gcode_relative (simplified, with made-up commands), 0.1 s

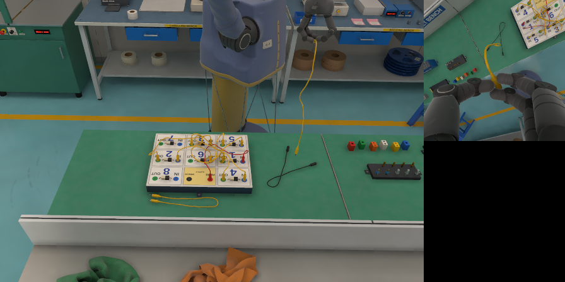R 575 -339 552, 17 -4 -98, -96 -23 -15, 0, tips 0 -11 158, 15 13 160, -15 2 156. Base. Camera 1166 -1551 1194, -50 53 -68, 71 70 2

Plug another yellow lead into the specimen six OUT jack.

G91 G1 X0.1 Y0.3 Z-5.6
